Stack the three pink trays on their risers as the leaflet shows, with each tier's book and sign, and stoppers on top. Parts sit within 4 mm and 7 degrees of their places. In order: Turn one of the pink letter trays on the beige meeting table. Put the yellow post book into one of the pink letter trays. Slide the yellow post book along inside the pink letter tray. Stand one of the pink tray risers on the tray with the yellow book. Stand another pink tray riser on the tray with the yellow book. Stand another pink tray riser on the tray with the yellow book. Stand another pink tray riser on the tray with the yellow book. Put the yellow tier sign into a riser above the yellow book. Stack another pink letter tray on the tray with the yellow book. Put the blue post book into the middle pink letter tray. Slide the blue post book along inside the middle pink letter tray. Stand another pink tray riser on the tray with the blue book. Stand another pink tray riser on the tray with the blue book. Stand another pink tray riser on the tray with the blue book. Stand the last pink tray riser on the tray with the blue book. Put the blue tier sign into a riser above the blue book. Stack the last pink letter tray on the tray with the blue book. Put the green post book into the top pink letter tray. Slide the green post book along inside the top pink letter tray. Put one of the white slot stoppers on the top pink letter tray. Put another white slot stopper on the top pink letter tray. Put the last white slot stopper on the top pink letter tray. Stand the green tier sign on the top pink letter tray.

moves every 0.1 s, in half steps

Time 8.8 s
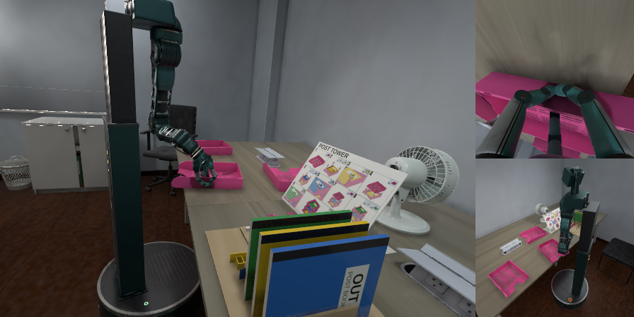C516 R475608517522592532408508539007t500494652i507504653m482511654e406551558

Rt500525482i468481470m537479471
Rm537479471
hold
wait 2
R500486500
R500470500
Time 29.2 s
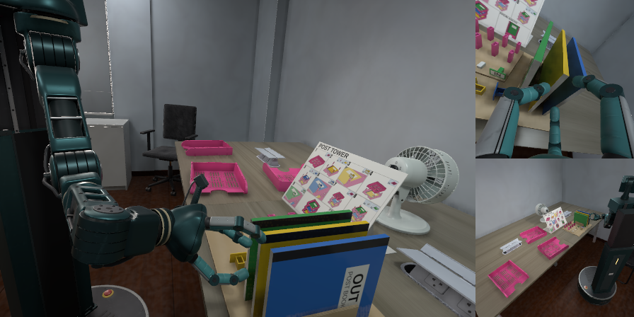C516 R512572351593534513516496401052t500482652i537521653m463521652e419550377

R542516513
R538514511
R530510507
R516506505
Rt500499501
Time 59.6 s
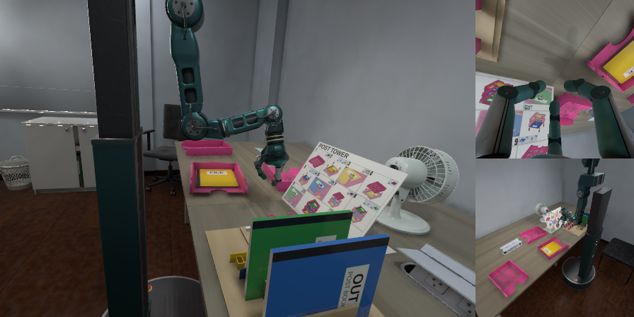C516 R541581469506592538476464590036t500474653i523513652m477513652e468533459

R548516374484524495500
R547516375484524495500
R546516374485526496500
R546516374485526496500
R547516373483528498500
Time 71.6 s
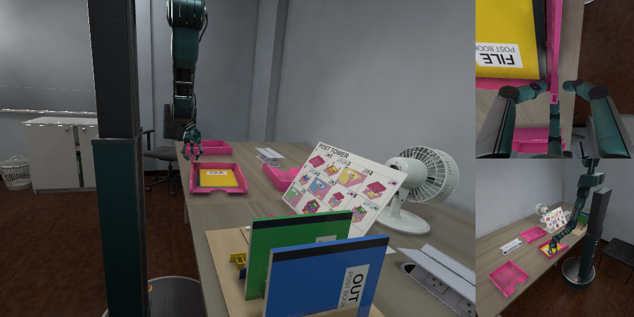C516 R447592567499598520405493531031t500476652i521512653m479512653e448523499

R502458496
R516450481t500498500
R534458462502500499500
R557480433502504499500
R578498410500508497500
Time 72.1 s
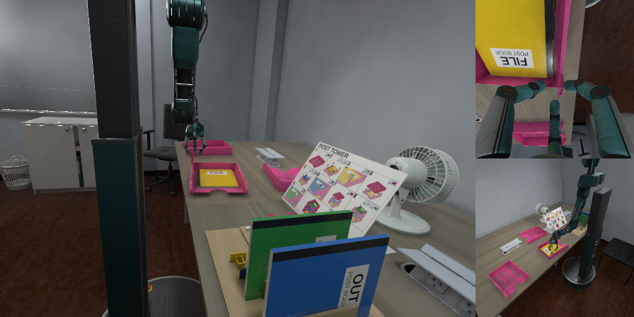C516 R453583560499598521405493532036t500474652i523513653m478513653e452528490

R586510398499514498500
R587512396500518500500
R587512396498524501500
R585512397498528501500
R585510397498530501500
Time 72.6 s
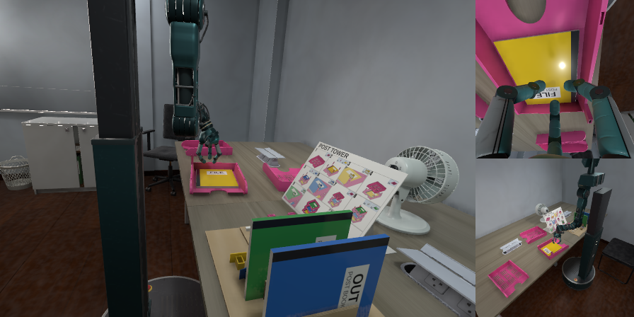C516 R475585534502598520413492548036t500474652i523513653m478513653e459534465

R585510397498532501500
R584510398498534501500
R582510396498534501500
R583510394498534501500
R583510394498534501500
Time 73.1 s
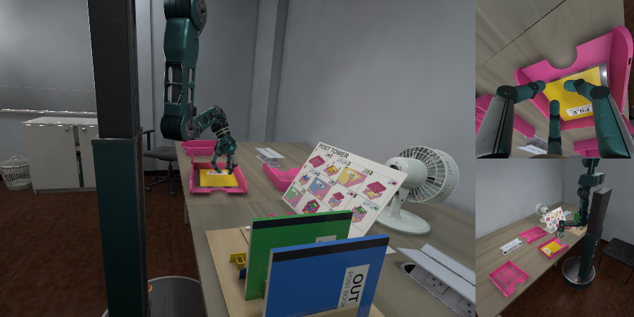C516 R496588507505598519430490571036t500474652i523513653m477513653e454533448

R582508396497534500500
R581506395497534500500
R583504394497534500500
R582504392497532500500
R582504392497532500500
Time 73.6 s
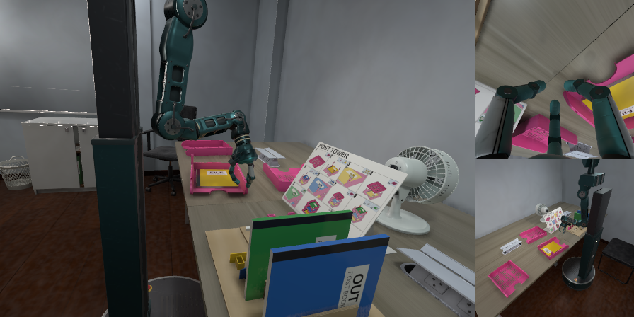C516 R517589479508598516454489588036t500474652i523513653m477513653e447533452

R582504392496532498500
R580502390498530497500
R579500389498530497500
R578500387498530497500
R579500389498532497500
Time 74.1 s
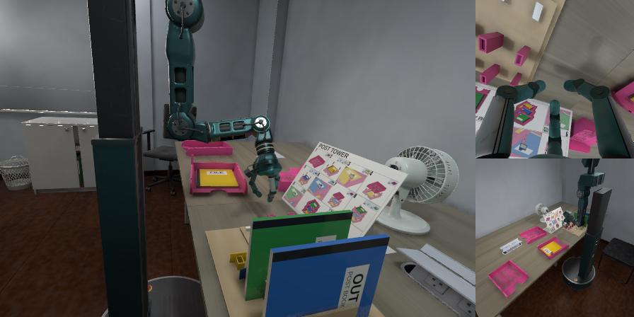C516 R536590451513598513479490597036t500474652i523513653m477513653e459534459

R578500387498532497500
R578500387498534497500
R573500391499536498500
R570498396499538498500
R559502411498536497500
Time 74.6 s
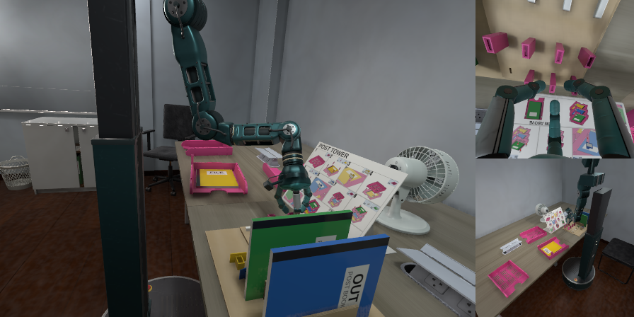C516 R554590423518598509509489599036t500474652i523513653m477513653e482531453

R546508431498530497500
R530520463499518498500
R516526488
R506520501
hold
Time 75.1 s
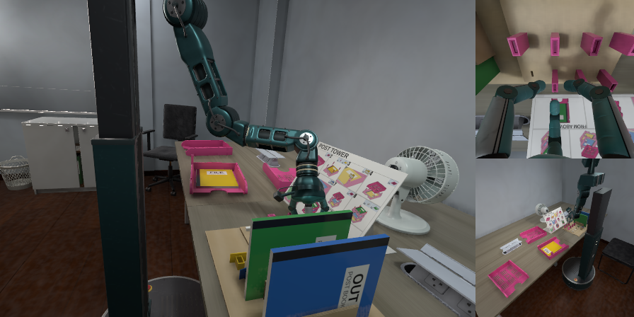C516 R561595414520598506523490597036t500474652i523513653m477513653e492527448

hold
hold
hold
R502512503
R504524505
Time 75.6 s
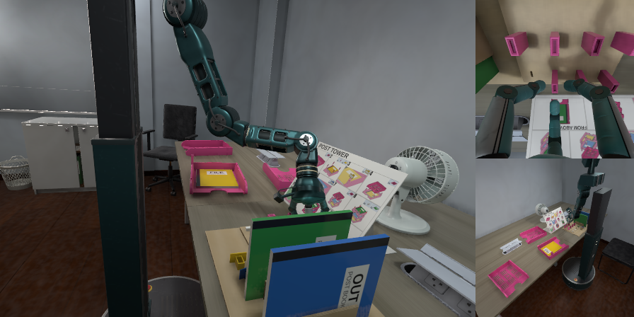C516 R562596414520598506523490597036t500474652i523513653m477513653e492527448

R505530504
R507528502499500498500
R507524502
R504520502
hold
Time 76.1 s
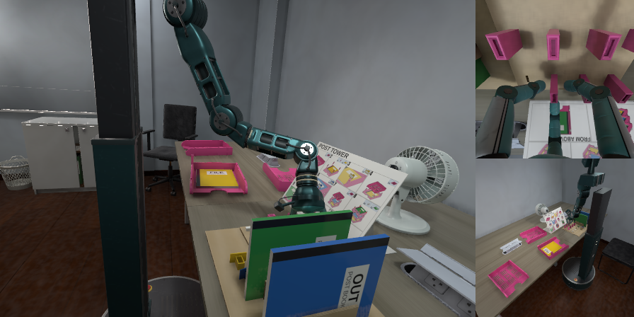C516 R563602415520598505523490597036t500474652i523513653m477513653e494526448

R500504500
hold
R500500500
Rt500509500i491495500m509495500
Rt500513501i489493498
Rt500512500i488493497m509495499
Ri487493495m505497499
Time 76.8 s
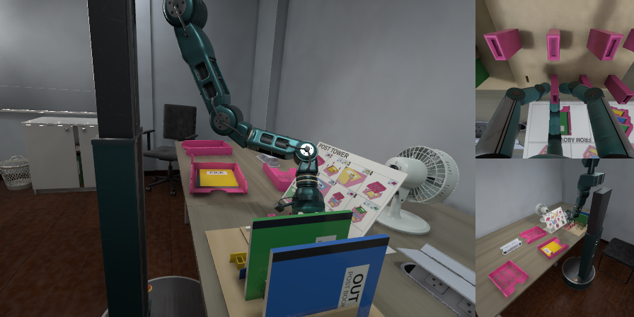C516 R563603415521598505522490597015t500485653i514508652m485508653e495525448

Rt500504499i487493495
Rt500506498i487492494m504498499
Rt500509497i487492492m506497498
Rt500512495m508496497
Rt500515493m509495496
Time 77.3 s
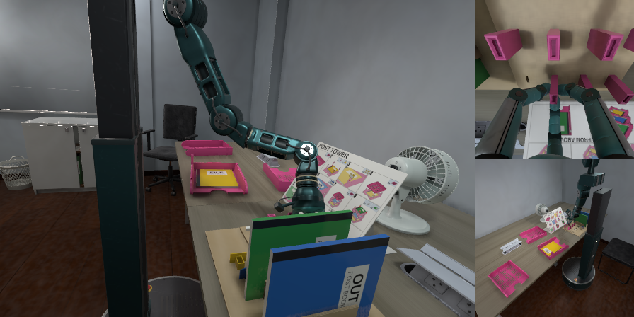C516 R563603415521598505522490597012t500485654i510506651m487508653e495525448

Rt500517492m510494496
Rt500518490m511494494
hold
hold
R500488500
